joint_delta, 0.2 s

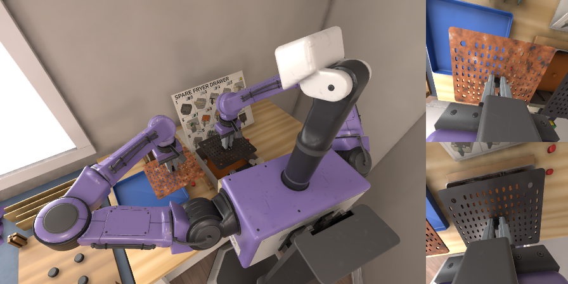R joints 133 13 63 106 -27 -81 88, 395 14 155, -1 -1 -100, 16 -99 1, 13. L joints 154 71 39 133 -37 -104 95, 366 262 155, 1 -1 -100, 17 -99 1, 13. Torso joints 727. Base. Camera -137 299 796, 64 -26 -72, -39 -92 -1

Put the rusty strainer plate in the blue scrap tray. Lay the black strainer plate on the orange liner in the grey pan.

R445478462520404591502487 L481679484511442357499487 B500500500
